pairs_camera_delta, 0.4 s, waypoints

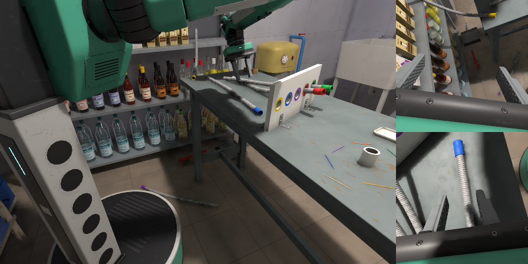R 188 -229 844, 25 96 8, -95 26 -15, 43. L -463 -670 1058, 69 41 60, 4 80 -60, 110. Camera 1148, -3 -87 -50

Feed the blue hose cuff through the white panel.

R: position x=+9 y=+64 z=+37 rotation rx=-0.1 ry=+0.0 rz=+0.0 | L: position x=+0 y=+0 z=+0 rotation rx=+0.1 ry=+0.0 rz=+0.0
